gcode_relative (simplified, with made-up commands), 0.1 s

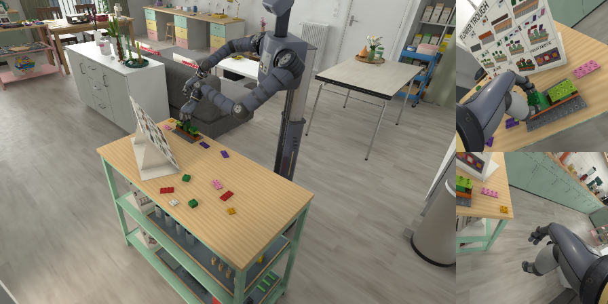R 507 -312 116, -1 0 -100, 100 -4 -1, 48, tips 15 15 124, 24 78 125, 6 78 125, -10 40 66, -21 39 60. L 580 3 89, 2 0 -100, -83 -56 -2, 25, tips 15 -26 124, 24 -66 125, 6 -66 124, -10 -43 56, -22 -42 51. Base. Camera 697 1471 893, -20 -79 -57, -97 23 3

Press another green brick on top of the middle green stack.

T1 G91 G1 X0.0 Y0.0 Z0.0 A0.0 B0.0 C0.0 S48.3
T2 G91 G1 X0.3 Y-0.1 Z1.0 A0.0 B0.0 C0.0 S11.9
T2 M100 (thumb) -1.5 16.1 6.0
T2 M100 (index) 1.1 -9.0 2.5
T2 M100 (middle) 0.5 -8.0 3.0
